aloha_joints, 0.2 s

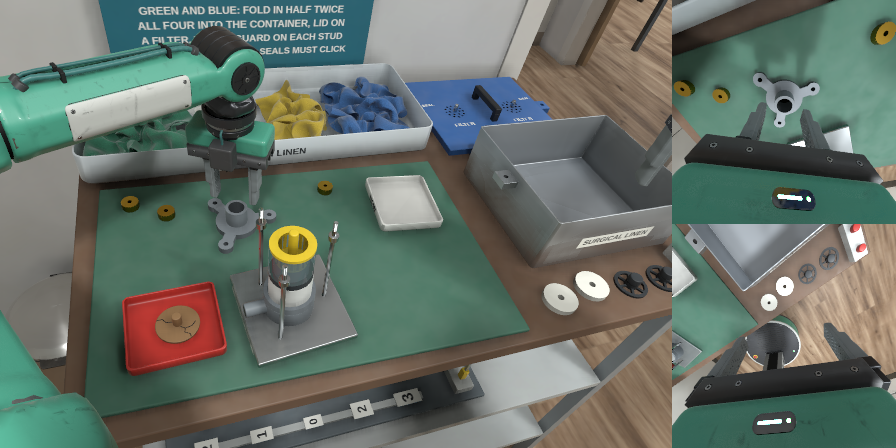R joints 107 44 -87 100 -75 102 -122, 571 -220 259, 0 0 -100, 0 -100 0, 110. L joints 91 58 -93 97 91 -87 -143, 604 353 79, 0 -2 -100, -5 -100 2, 50. Torso joints 590. Base. Camera 77 190 591, 70 1 -72, 13 -98 12
[1.595, 1.004, -1.629, 1.697, 1.586, -1.515, -2.497, 0.45, 1.868, 0.774, -1.527, 1.750, -1.314, 1.778, -2.134, 1.00, 0.590, 0.000, 0.000, 0.000]

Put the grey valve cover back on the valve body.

[1.572, 1.003, -1.634, 1.697, 1.570, -1.493, -2.494, 0.45, 1.868, 0.774, -1.527, 1.749, -1.315, 1.778, -2.134, 1.00, 0.590, 0.000, 0.000, 0.000]
